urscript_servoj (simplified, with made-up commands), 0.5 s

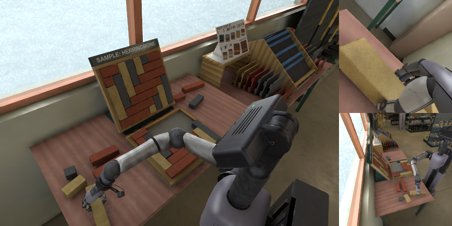R joints 86 8 82 74 -93 -44 2, 526 174 839, 0 0 -100, 43 90 0, 43, tips 13 11 105, 17 67 105, 3 67 106, -11 67 102. Torso joints 715. Base. Camera 100 357 1720, 37 -65 -66, -84 -54 6
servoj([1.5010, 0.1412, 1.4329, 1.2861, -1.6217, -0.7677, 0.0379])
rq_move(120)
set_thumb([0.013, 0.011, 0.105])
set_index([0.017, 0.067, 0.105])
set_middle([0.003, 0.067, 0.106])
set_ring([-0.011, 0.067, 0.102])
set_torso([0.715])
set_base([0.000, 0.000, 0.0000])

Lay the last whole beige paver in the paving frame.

servoj([1.6011, 0.1553, 1.4835, 1.3185, -1.5530, -0.8541, 0.0461])
rq_move(167)
set_thumb([0.015, 0.042, 0.097])
set_index([0.017, 0.049, 0.102])
set_middle([0.003, 0.057, 0.103])
set_ring([-0.011, 0.064, 0.101])
set_torso([0.717])
